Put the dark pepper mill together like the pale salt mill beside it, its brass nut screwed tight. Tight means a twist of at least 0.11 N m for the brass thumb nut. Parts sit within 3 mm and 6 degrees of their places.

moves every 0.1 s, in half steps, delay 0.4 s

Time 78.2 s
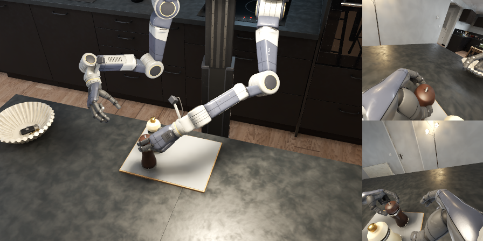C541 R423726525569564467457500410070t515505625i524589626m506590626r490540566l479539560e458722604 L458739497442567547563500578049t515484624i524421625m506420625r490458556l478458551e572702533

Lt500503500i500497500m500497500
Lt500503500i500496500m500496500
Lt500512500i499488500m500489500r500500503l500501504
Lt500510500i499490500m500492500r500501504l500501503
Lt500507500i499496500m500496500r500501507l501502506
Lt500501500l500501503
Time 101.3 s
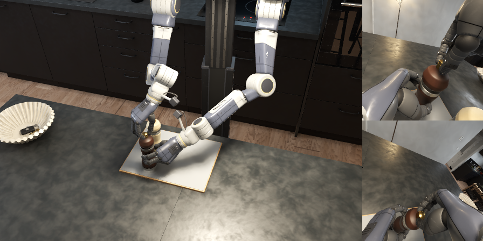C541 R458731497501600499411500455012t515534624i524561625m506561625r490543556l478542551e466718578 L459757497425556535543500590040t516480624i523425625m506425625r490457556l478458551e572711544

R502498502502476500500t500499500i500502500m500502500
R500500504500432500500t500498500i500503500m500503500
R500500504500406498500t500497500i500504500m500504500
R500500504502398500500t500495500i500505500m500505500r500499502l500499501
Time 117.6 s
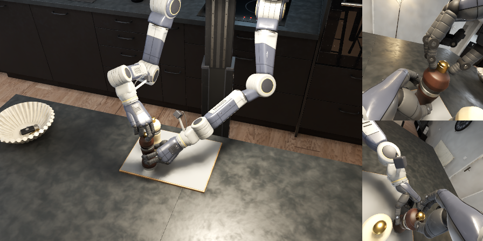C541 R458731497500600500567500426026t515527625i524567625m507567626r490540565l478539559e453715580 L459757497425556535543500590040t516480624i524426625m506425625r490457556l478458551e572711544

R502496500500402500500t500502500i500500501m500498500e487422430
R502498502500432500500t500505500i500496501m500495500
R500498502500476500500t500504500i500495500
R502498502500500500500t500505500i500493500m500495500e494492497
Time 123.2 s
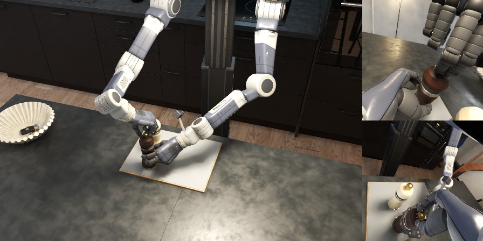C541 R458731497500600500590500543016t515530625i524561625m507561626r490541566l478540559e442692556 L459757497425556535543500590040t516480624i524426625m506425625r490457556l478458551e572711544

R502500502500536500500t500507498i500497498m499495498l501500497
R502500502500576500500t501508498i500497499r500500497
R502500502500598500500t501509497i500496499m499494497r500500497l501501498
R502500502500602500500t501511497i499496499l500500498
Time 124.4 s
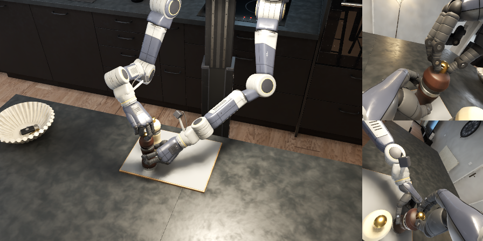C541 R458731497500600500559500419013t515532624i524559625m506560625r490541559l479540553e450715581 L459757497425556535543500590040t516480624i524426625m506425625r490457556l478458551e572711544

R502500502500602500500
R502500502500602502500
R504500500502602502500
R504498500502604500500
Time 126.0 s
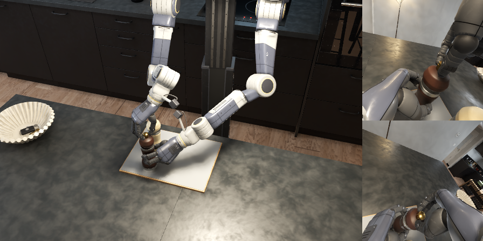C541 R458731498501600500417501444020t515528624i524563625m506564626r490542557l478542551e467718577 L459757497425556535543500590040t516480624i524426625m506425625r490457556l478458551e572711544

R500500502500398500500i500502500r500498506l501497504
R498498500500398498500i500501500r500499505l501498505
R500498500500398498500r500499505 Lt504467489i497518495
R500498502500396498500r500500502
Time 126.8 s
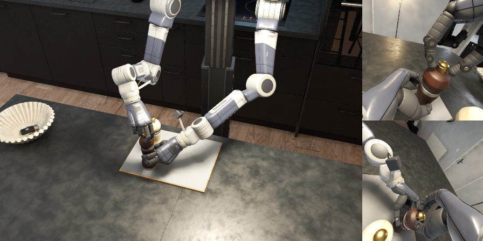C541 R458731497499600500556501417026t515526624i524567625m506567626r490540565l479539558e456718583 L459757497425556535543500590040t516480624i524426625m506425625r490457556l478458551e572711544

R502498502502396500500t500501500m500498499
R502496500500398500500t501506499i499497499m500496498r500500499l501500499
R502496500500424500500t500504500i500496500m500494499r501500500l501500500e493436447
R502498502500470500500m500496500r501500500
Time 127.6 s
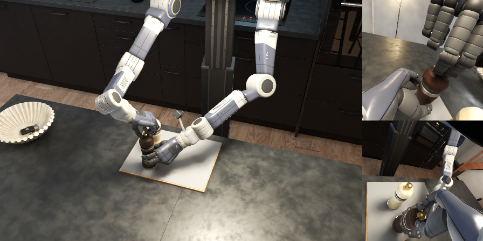C541 R458731497500600500590500544019t515530624i524564625m506563624r490540566l479539559e442692556 L459757496425556535543500590040t516480624i523426625m506425625r490457556l478458551e572711544

Rt500505499i500497499m500498499 Lt502467490
Rt501511498i499497499m500497499r500500498l500500499
R500498502500508500500t501509498i499497498r500500497l500500497
R502500502500544500500t501508498i499495498m500495498
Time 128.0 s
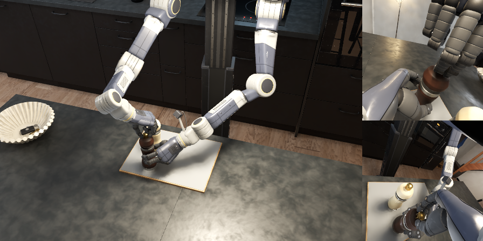C541 R458731497500600500590500543016t515530625i524560626m506560626r490540566l479539559e442692556 L459757497425556535543501590040t516480624i523426625m506425625r490457556l478458551e572711544

R502500502500582500500t501509498i499493498r500500497
R502500504498600500500t501510498m500494498r500500497l501501498
R502500504498602502500t501512497i498493498m499494498l501501498
R502500502500602500500t501513496m499493497r500500497l501501498
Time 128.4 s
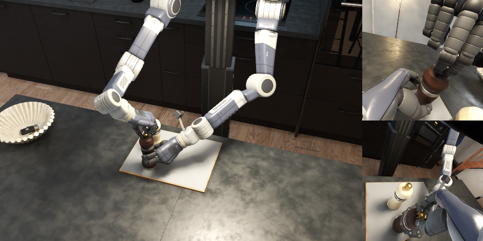C541 R458731497500600500593500536014t515532624i524560626m506561626r490540564l479539558e442692556 L459757497425556535543500590040t516480624i523426625m506425625r490457556l478458551e572711544

R502502500500602500500t502513496i498492497l500500498
R502500500500602500500r500501497l500500498
R502500502500604500500l500500498
R502500502500604500500r500501498l500501498
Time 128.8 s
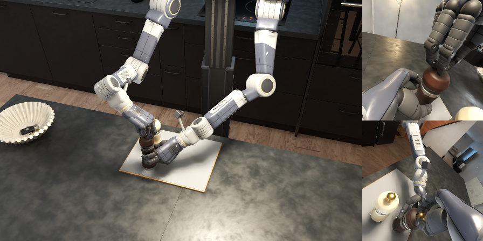C541 R458731497500600500593500463013t514532625i524560626m506560626r490540561l479540555e444706571 L459757497425556535543500590040t516480624i523426625m506425625r490457556l478458551e572711544

R502500502500602500500
R502500500500602502500t501513496r500501498
R502500500502602502500e522504500
R502500502500602500500
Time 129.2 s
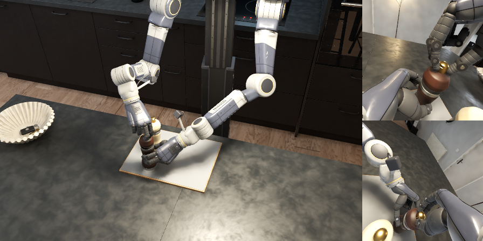C541 R458731497500600500538500408012t515532624i524559625m506560625r490541558l479540553e455718584 L459757497425556535543500590040t516480624i523426625m506425625r490457556l478458551e572711544

R500500502500604500500t504512496i499494498r500502499l500501499
R500500502500604502500t504509498i499495499m500495498
R500500500500604502500t505511497i499495498m500494497
R502500502500604500500m500494498
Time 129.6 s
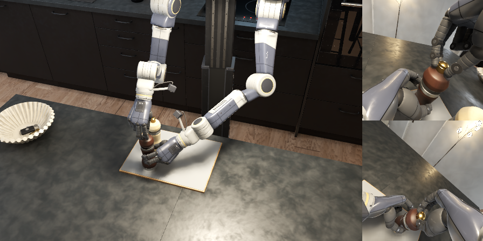C541 R458731497501600500463501407012t513532624i524559625m506560625r490542556l478541552e464721588 L459757497425556536543500590040t515480624i523426625m506425625r490457556l478458551e572711544

R502498500500596500500t504509498i499496499m500495498
R502498500500556500500t501502500i500499500m500499500
R502498502500506500500t500498500i500502501m500501500
R500498504502452498500t500497500i500503500m500502500
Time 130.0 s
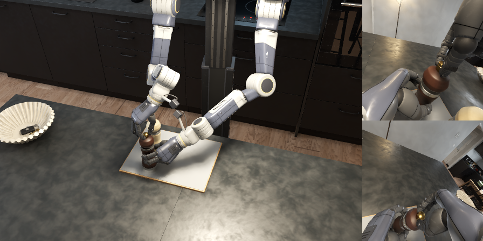C541 R458731497500600500408500462012t513532624i524558625m506560625r490543556l478542551e467718577 L459757497425556536543500590040t515480624i523426625m506425625r490457556l478458551e572711544

R500500504502412498500t500496500i500504500m500503500
R500500504500398500500t500495500i500505500m500504500
R502498502498394500500t501496500i500507500m500505500r500498504l500498503
R502498502498394500500t502498500m500503500l500499503
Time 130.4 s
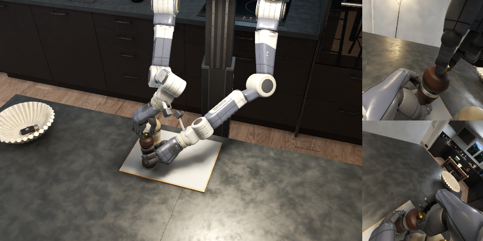C541 R458731497500600500401500487015t512531624i524559626m506562626r490543556l478542551e470714568 L459757497425556536543500590040t515480624i523426625m507425625r490457556l478458551e572711544

R502498502498394500500t502502500i499501500m500499500r500498507l501498506
R500498500498394500500t502502500m500498500l501499503
R500498500498402500500r500500503
R500498500498440498500t501501500r500500502l500500502
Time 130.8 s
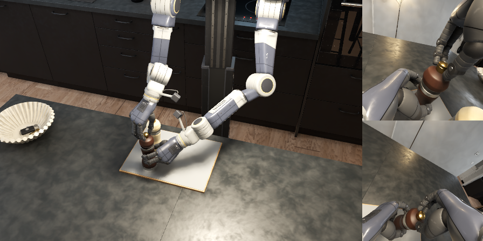C541 R458731498500600501439501421025t512526624i524566625m506567625r490542557l478541552e466720583 L459757497425556535543500590040t515480624i523426625m506425625r490457556l478458551e572711544

R500498502498480498500r500500502
R502498502
Rr500500502l500500502
hold
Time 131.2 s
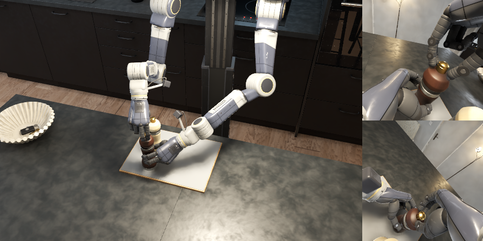C541 R458731497499600500508500400023t515528624i523566626m506565625r490541563l479540556e462721588 L459757497425556535543500590040t515480624i523426625m506425625r490457556l478458551e572711544

Rr500499501
Rl501499501
R502500502
hold
R502500500
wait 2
R502496502
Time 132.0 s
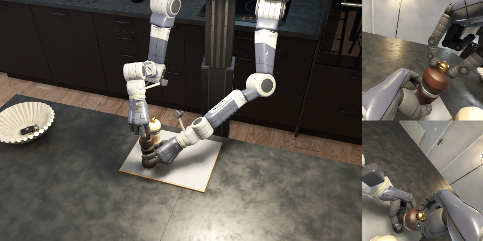C541 R458731498500600500512500401022t515528624i523565626m506565625r490540566l479539560e462720588 L459757497425556535543500590040t516480624i523426625m506425625r490457556l478458551e572711544

R502494502t500504500i500495500m500496500
Rt500505500m500495500
Rt500505500i500494500m500495500
Rt500499500i500494500m500495500
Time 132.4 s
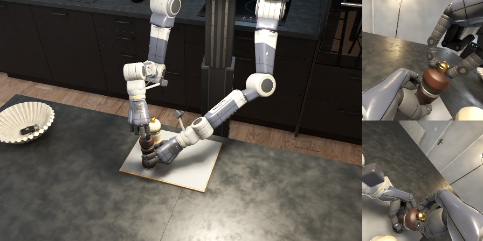C541 R458731497500600500512500401022t515528624i523565626m506565625r491540566l479539560e462720588 L459757497425556535543500590040t516480624i523426625m506425625r490457556l478458551e572711544

Rt501506499i500496499m500497499
Rt502519494i499491497m499492496r500501498l500500498
Rt504532487i497487494m499487493r500500497l500500497
Rt504535484i497485493m499485492
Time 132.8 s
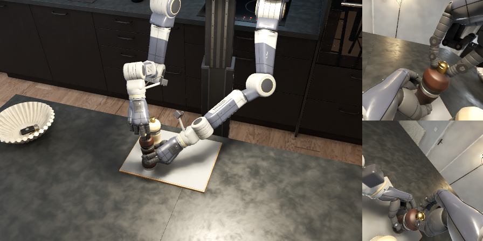C541 R458731497500600500511500401016t515531625i524561626m506561626r491540566l479539560e461720587 L459757497425556535543500590040t516480624i523426625m506425625r490457556l478458551e572711544

R500498502500504500500i497484493m499484492r500500497l501500497
R500498502500526500500r500500497
R502496502500550502500m500484492l501501497
R502496502500560502500t506531486r499500497
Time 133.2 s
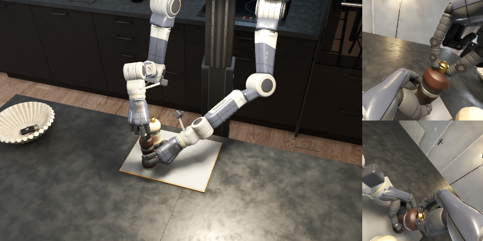C541 R458731497500600500512500401011t514533624i524559625m506559625r491540564l479539558e462720587 L459757497425556535543500590040t516480624i523426625m506425625r490457556l478458551e572711544

R502496500500562500500
R502496500500562500500r500501497l500500498
R500496500500562500500
R500496502500562500500
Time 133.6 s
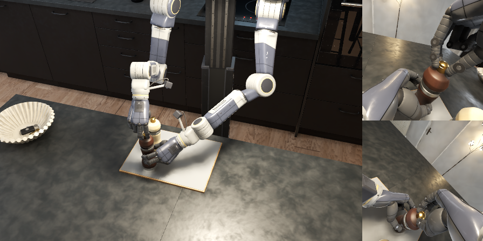C541 R458731498500600500486500401010t513534624i525558625m505560625r491540561l480539555e464721588 L459757497425556536543500590040t516480624i523426625m506425625r490457556l478458551e572711544

R502496502500564500500t509532485m499482491r499501498l500501499
R502496502500564500500e498486458
R502496502500558500500
R500496502500536500500
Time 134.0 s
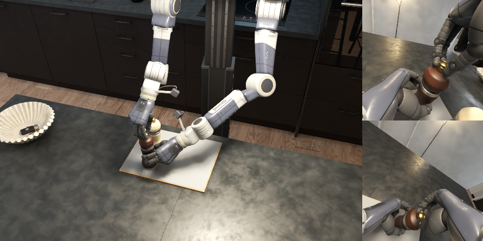C541 R458731497500600500443500418010t512534624i525557625m506561625r491541558l479540553e466721586 L459757497425556536543500590040t516480624i523426625m506425625r490457556l478458551e572711544

Rt511532486r500502499l500501499
hold
hold
Rt506517494i497493497m501490495r499500500
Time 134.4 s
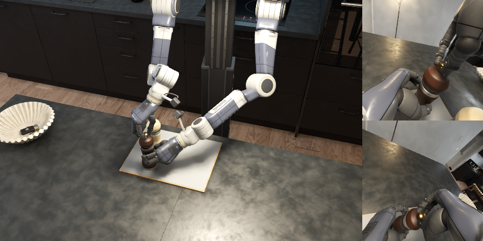C541 R458731497500600500413500450010t511534624i525557625m504561625r490541556l479541552e467719579 L459757497425556536543500590040t515480624i523426625m507425625r490457556l478458551e572711544

Rt500500499i500499500m500499500r500499500l500499501
Rt500499500i500502500m500501500
Rt501498500i501503500m499502500r500499500
Rt501498500i500504500m499504500
Rt502493500i500508500m500508500r500499502l501500502
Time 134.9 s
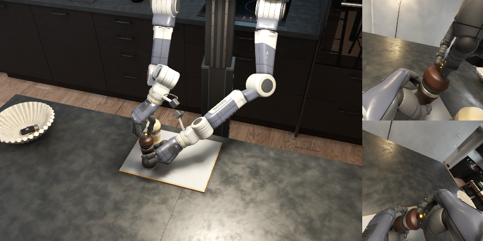C541 R458731497500600500412500452010t511534624i525557625m504561625r490543556l478542551e467718578 L459757497426556536544500590040t515480624i523426625m507425625r490457556l478458551e572711544

Rt503492500i499510500m502506500r500499504l501500503
Rt504494500i499507500l501499503
Rt503498500i499503500r500499506l501497503
Rl501498503
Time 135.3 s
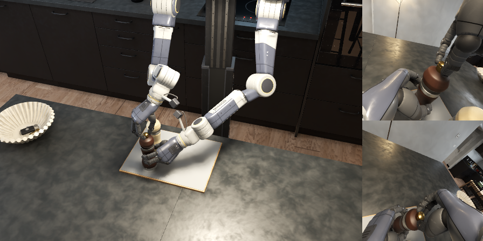C541 R458731497500600500412500452017t510530624i526560625m503563626r490542556l478541552e467718577 L459757497425556536543500590040t515480624i523426625m506425625r490457556l478458551e572711544

Rt501498500i499503500m501503499r500500504l501499503 Lt501482496i499509498m500509498
Rr500500502 Lt499500500i500501500m500501500
Rm501503500r500500502 Lt500501500i500498500m500499500
Rr500500502l500500501 Lt500502500i500497500m500497500
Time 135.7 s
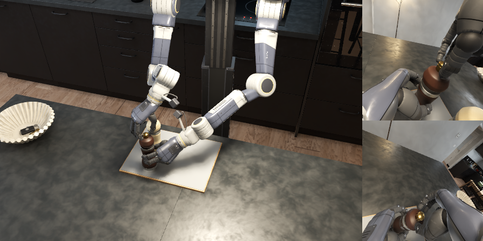C541 R458731497500600500412500452031t514523624i525569625m505569626r490540561l479539555e467718577 L459757497425556536543500590040t515480624i523426625m506425625r490457556l478458551e572711544

Lt500503500i500496500m500496500
Lt500508500i500493500m500492500r500501502l500501501
Rl500501501 Lt500510500i500492500m500491500r500502504l501503503
Lt500507500m500495500r500501503l500501504
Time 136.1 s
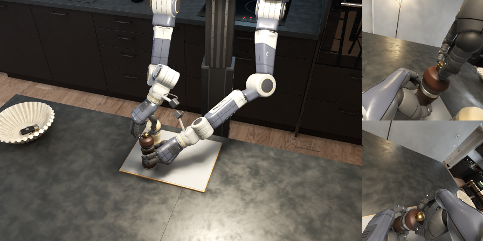C541 R458731497500600500412500452035t515522624i524572625m506572625r490540565l479538558e467718577 L459757497425556535543500590043t515483624i524425625m507424625r490457556l478458551e572711544

Lr500501506l500501503
Lr500501505l501501506
R502488502t500495501i500505501m500504500 L512492497t500504500i500496500m500496500r500501505
R502468504 L529486489t500503500r500500502
